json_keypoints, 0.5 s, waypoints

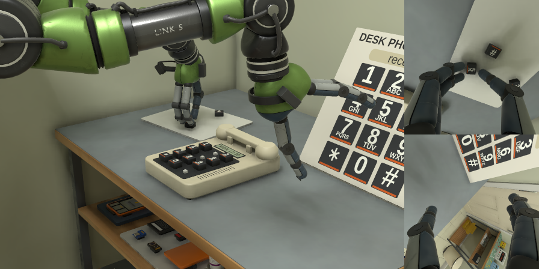R 534 -299 1012, 72 -12 -68, 67 -12 73, 126, tips 0 -75 146, 12 74 147, -12 74 147. L 523 257 875, 0 0 -100, 75 66 0, 24, tips 0 21 146, 12 -20 147, -12 -20 146. Base. Camera 23 -1002 1339, 36 86 -35, 92 -40 -3
{"right": {"points": [447.4, -284.6, 1093.6, 484.9, -290.6, 958.4, 582.9, -308.3, 1065.3], "thumb": [0.0, -74.9, 145.6], "index": [11.5, 73.7, 146.7], "middle": [-11.5, 73.7, 146.7]}, "left": {"points": [523.6, 256.9, 994.9, 539.6, 271.7, 874.8, 506.5, 242.3, 874.9], "thumb": [0.0, 21.3, 145.6], "index": [11.5, -20.0, 146.6], "middle": [-11.5, -20.1, 146.4]}, "base": [0.0, 0.0, 0.000]}

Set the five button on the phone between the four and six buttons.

{"right": {"points": [447.1, -284.9, 1093.2, 484.6, -291.0, 958.0, 582.6, -308.6, 1064.8], "thumb": [0.0, -74.8, 145.6], "index": [11.5, 73.6, 146.8], "middle": [-11.5, 73.6, 146.8]}, "left": {"points": [521.8, 257.1, 984.8, 535.3, 267.9, 865.0, 510.7, 246.1, 864.7], "thumb": [0.0, 14.4, 145.7], "index": [11.5, -13.6, 146.6], "middle": [-11.5, -13.9, 146.5]}, "base": [0.1, 0.7, 0.000]}
